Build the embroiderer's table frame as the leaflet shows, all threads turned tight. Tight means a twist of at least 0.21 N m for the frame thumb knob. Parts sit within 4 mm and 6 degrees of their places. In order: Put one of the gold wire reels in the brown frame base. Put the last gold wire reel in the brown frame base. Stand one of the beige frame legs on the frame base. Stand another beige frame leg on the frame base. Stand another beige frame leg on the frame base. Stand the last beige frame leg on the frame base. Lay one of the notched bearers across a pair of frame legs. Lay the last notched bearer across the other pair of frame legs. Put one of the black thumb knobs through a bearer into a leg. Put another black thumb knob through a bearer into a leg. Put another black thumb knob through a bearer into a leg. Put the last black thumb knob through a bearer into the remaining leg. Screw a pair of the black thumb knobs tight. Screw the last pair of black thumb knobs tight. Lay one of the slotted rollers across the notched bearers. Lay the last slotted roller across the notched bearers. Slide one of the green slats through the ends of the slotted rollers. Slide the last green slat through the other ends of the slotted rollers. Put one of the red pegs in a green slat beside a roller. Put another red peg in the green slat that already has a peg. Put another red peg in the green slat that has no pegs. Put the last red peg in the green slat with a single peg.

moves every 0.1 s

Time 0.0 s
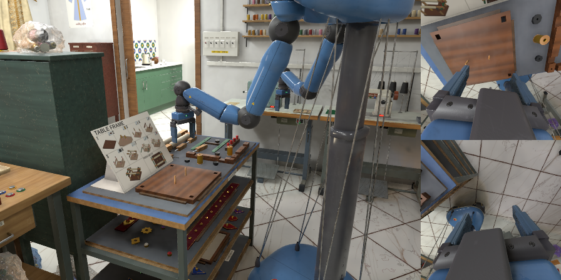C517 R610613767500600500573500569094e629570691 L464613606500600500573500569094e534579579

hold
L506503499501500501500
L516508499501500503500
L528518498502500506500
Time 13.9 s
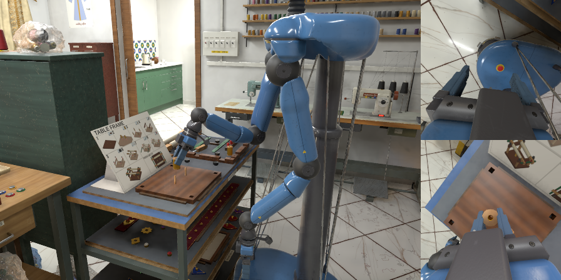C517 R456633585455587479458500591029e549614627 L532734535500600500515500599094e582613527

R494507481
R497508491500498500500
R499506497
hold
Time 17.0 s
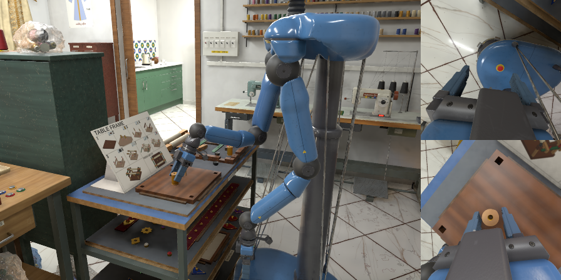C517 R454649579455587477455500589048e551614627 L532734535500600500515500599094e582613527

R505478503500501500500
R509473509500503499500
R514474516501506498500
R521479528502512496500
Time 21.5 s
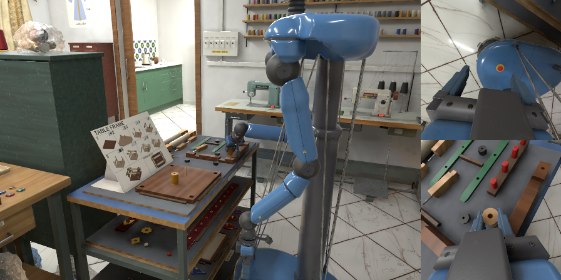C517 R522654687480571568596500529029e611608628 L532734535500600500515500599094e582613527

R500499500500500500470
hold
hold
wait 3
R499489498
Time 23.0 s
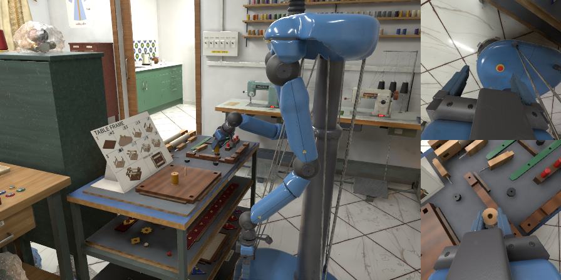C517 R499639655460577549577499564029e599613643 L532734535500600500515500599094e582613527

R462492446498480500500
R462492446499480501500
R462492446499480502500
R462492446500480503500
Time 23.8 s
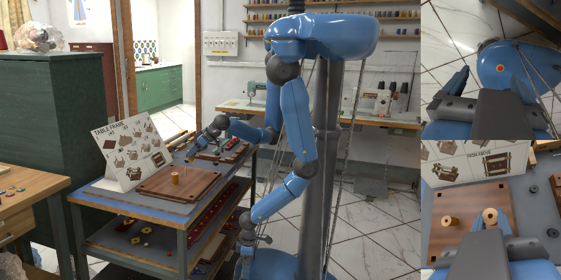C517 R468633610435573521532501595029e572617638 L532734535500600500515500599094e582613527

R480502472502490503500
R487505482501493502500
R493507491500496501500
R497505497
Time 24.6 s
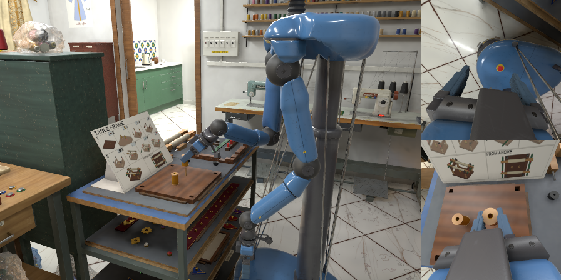C517 R463636603431571516523500597029e568617635 L532734535500600500515500599094e582613527

hold
R500499500
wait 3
R500505500
R501510500
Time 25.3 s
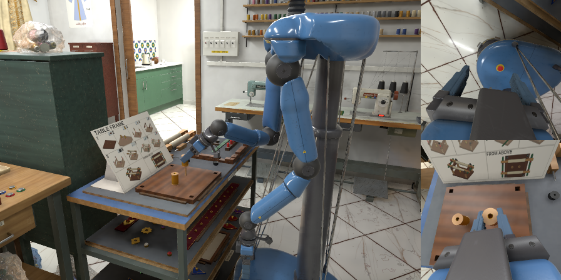C517 R463637603431571516523500597029e568617635 L532734535500600500515500599094e582613527

R501511500
R500512500
R500516500
R500519500
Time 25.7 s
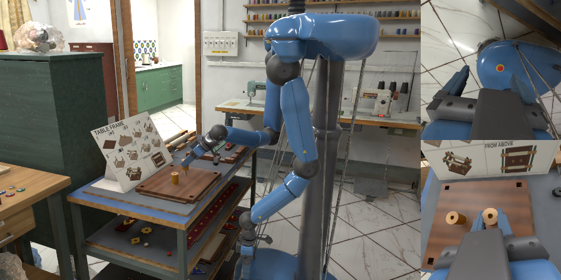C517 R463643603431570516523500597029e569617636 L532734535500600500515500599094e582613527

R500518500
R500514500
R500507500
R500502500
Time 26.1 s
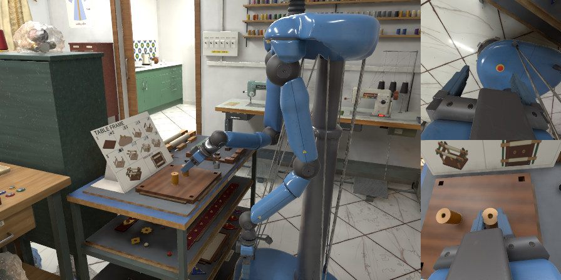C517 R463649603431570516523500597029e570617637 L532734535500600500515500599094e582613527

R500501500500500499500
hold
R500501500500500499519
hold
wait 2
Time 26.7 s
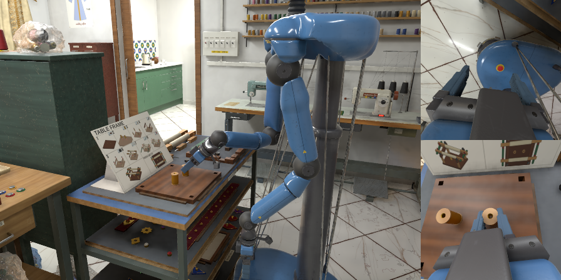C517 R463649603431571516523500597034e570617637 L532734535500600500515500599094e582613527

hold
hold
R501498500
R504488499
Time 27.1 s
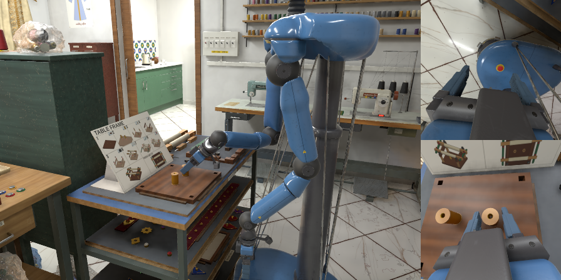C517 R463649603431571516523500597048e570617637 L532734535500600500515500599094e582613527

R508478499500500501500
R506475503498503500500
R500476510496506498497
R491481522494510495500
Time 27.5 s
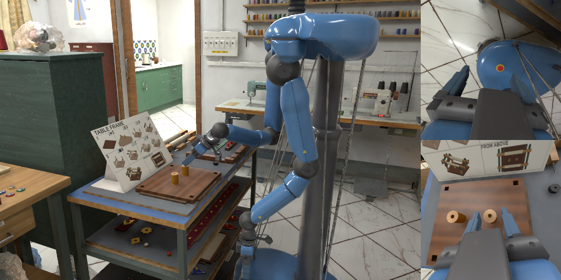C517 R465639605433572517527503596048e570617636 L532734535500600500515500599094e582613527

R482486534493514493500
R476492545491518493500
R474496552491521493500
R476498556492522493496
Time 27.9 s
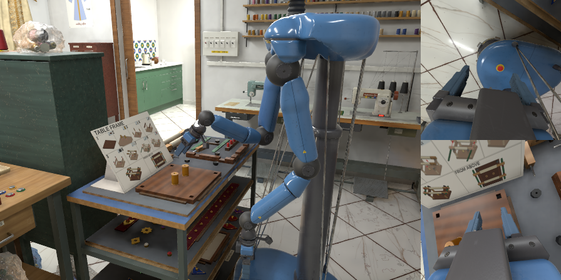C517 R455635624446581523552511585045e558616633 L532734535500600500515500599094e582613527

R479499558493522493494
R482501559494522493500
R485502560495521494500
R489502561496521495500
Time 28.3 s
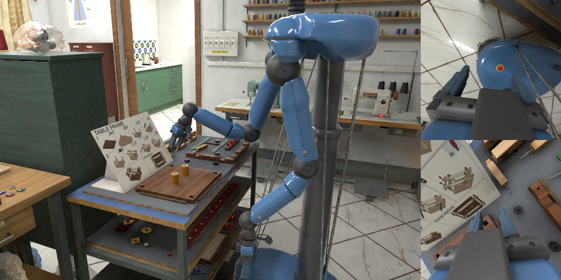C517 R447635650464589529578512562039e542612636 L532734535500600500515500599094e582613527

R492502561497521495497
R496502561498521495500
R499502562499521496500
R502502562500520497500
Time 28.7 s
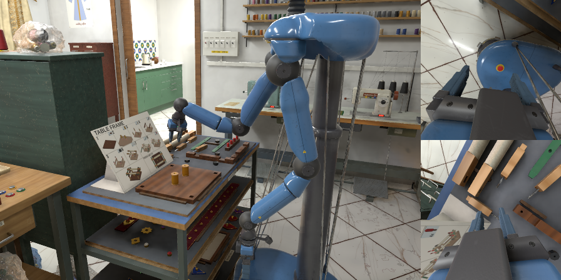C517 R445636675479592533593508536036e531607645 L532734535500600500515500599094e582613527

R505502562501520497496
R508502562502520497500
R511503562503520497500
R515503561504519497500
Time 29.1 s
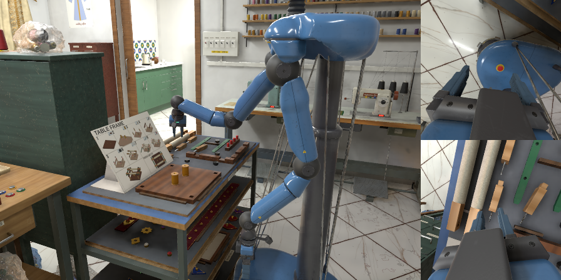C517 R448638706497592539600502502032e523601656 L532734535500600500515500599094e582613527

R518503559504518497497
R520504558505518498500
R521505556505517498500
R521507549505515499500
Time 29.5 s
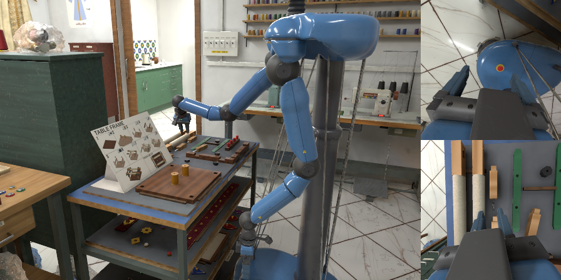C517 R457640732513589543597499474029e519594668 L532734535500600500515500599094e582613527

R519508539505512499500
R513508525503508499500
R507507513502504500500
R503505505
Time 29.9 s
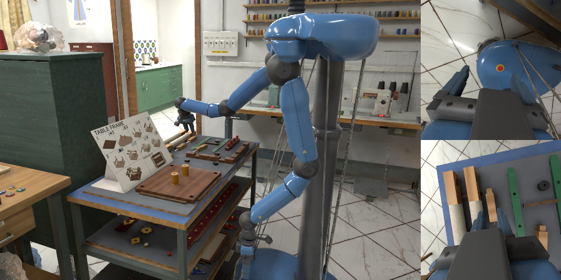C517 R463643745520587545592499461029e518590674 L532734535500600500515500599094e582613527

R501502501
R500500500
hold
hold
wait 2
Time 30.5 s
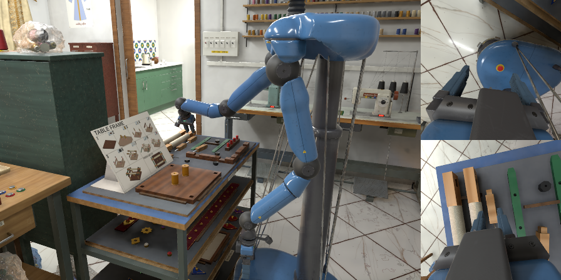C517 R463644746520587546592500461029e518590674 L532734535500600500515500599094e582613527

R500508500500501500500
R501517500
R501521500
R500520500
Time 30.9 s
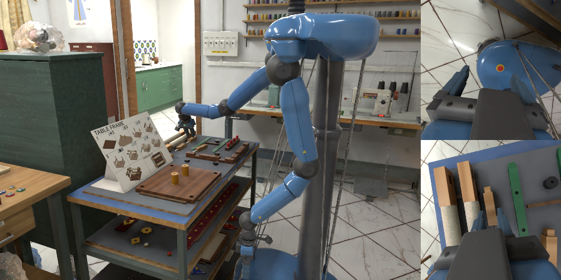C517 R464651745520587546592500460029e517589674 L532734535500600500515500599094e582613527

R500517500
R500512499
R500506499
hold
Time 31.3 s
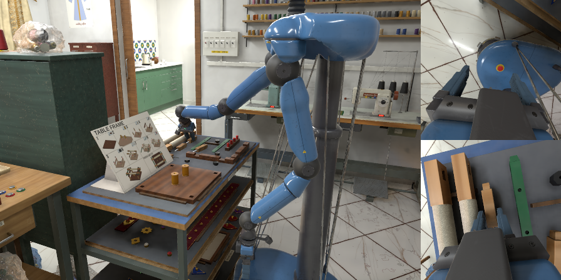C517 R463656745520587546592500460029e517588675 L532734535500600500515500599094e582613527

hold
R500500500500500500471
hold
hold
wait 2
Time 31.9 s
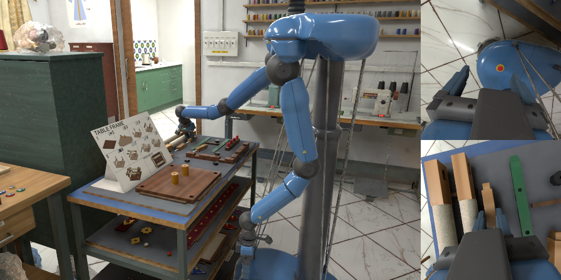C517 R463656745520587546592500460023e516588675 L532734535500600500515500599094e582613527

hold
hold
hold
R500488500
R500476498
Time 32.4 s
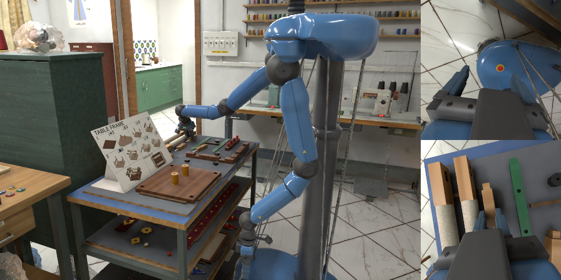C517 R463652745520587546592500460023e517589675 L532734535500600500515500599094e582613527

R501472491499500502500
R501473480497499503500
R499476465494499506500
R497480452492499508500
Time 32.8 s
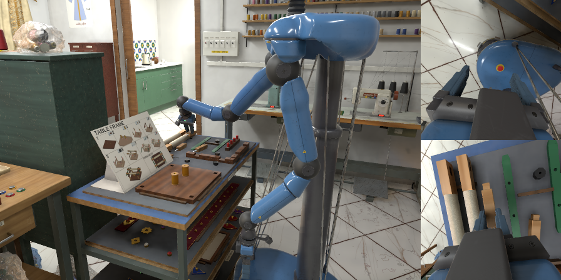C517 R463641734512591540592504461023e522596669 L532734535500600500515500599094e582613527

R495485443489499509500
R493488439487499510500
R491490437486499511500
R490492437486499511500
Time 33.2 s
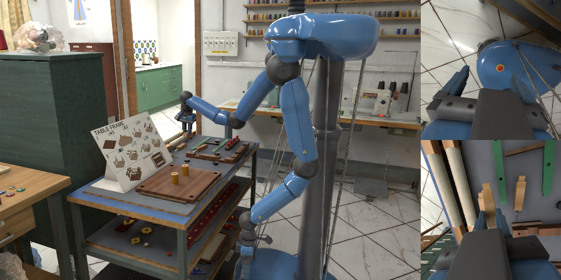C517 R460636707497597523592512462023e529603660 L532734535500600500515500599094e582613527

R489493436485499510500
R488494435484499509500
R486494435483498509500
R485494436482498509500
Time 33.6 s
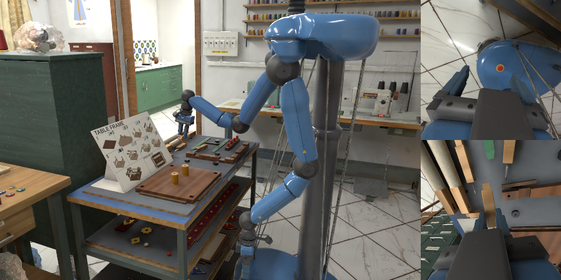C517 R454633678482598499591516461023e533607653 L532734535500600500515500599094e582613527

R485494436482499509500
R484494436482499508500
R483494436482498507500
R483494436481498507500
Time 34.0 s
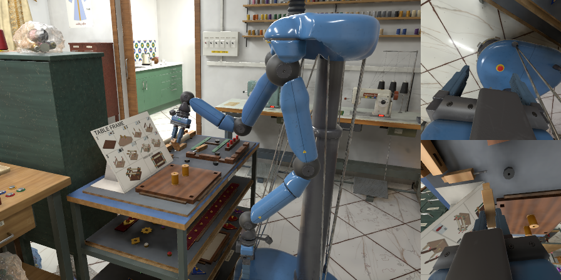C517 R447630650471592473590516459023e535609648 L532734535500600500515500599094e582613527

R482495436481499507500
R481495437482499506500
R481495437482498505500
R480495437482498504500
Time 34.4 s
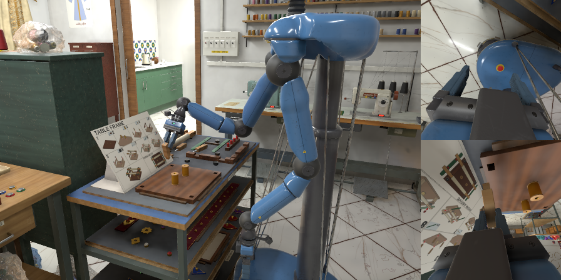C517 R440628622466579449590512457023e535609643 L532734535500600500515500599094e582613527

R479495438483498504500
R478496439484498503500
R477498440484498502500
R477500442485498502500
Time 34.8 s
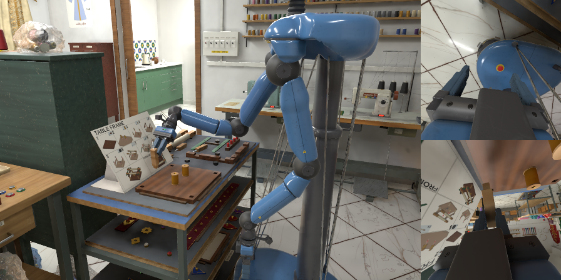C517 R431627599465565432591506459023e530607638 L532734535500600500515500599094e582613527

R478503448487499502500
R479506455489499501500
R482510466492499501500
R486514476495500500500
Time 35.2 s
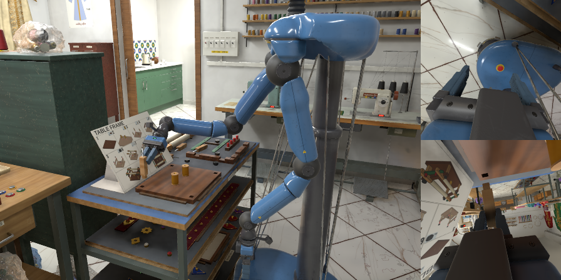C517 R423630579466553422592501461023e522602633 L532734535500600500515500599094e582613527

R492514487497500500500
R496511495
R499506499
R500502500
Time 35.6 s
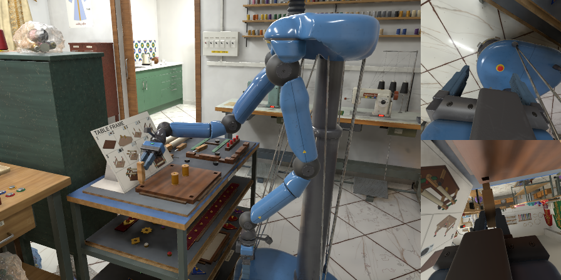C517 R420634575466550421592500461023e520600631 L532734535500600500515500599094e582613527

hold
hold
hold
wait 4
R500505500499500500500
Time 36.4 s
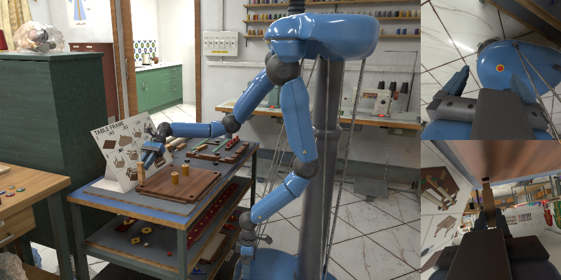C517 R420635575466550421592500461023e520600631 L532734535500600500515500599094e582613527

R500510499
R500511499
R500510500
R501513500
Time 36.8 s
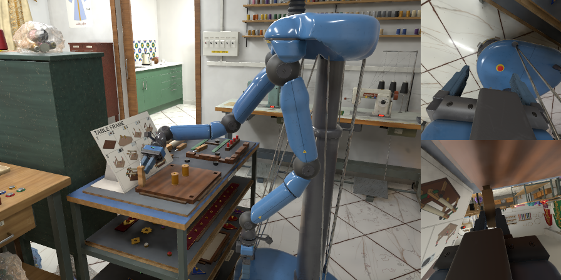C517 R420640575466550420592500461023e519600631 L532734535500600500515500599094e582613527

R500515499
R500513500
R501513500
R500509500
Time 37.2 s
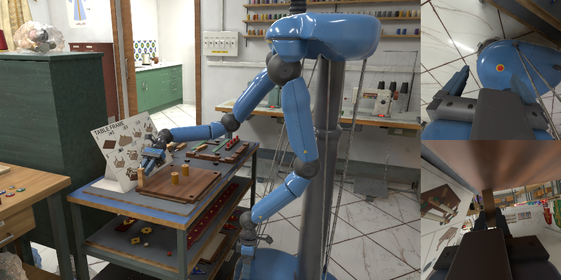C517 R420642575465548419592500461023e518599631 L533733535500600500515500599094e582613527

R500503500
R500502500
hold
R501502500
